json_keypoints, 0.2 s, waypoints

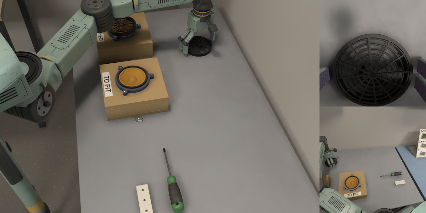R 885 19 9, 0 0 -100, -99 15 0, 120. Base. Camera 124 -688 873, 40 50 -77, 78 -63 0
{"arm": {"points": [885.5, 19.7, 128.9, 954.5, 9.0, 8.9, 816.3, 29.6, 8.9]}, "base": [0.0, 0.0, 0.000]}

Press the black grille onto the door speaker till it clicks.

{"arm": {"points": [884.7, 19.3, 129.1, 943.3, 10.7, 9.3, 826.7, 28.1, 8.9]}, "base": [0.0, 0.1, 0.000]}
